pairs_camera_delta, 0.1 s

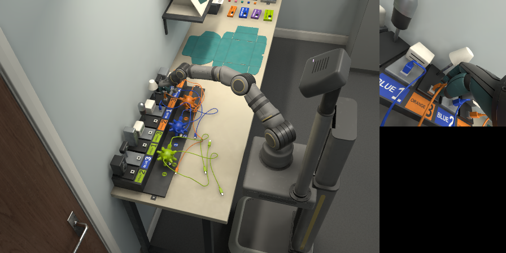R -126 -162 1933, 2 65 76, -91 -31 28, 0, tips 11 30 105, 13 48 106, 6 38 53. Base. Camera 1491, -7 -64 -77

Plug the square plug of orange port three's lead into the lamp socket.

position x=+1 y=+4 z=+6 rotation rx=+0.0 ry=+0.2 rz=-0.3 grip=-1 thumb thumb_x=+4 thumb_y=+23 thumb_z=-9 index index_x=+4 index_y=-20 index_z=-9 middle middle_x=+0 middle_y=+0 middle_z=+0 | base forward=+0 left=+0 turn_left=+0.0
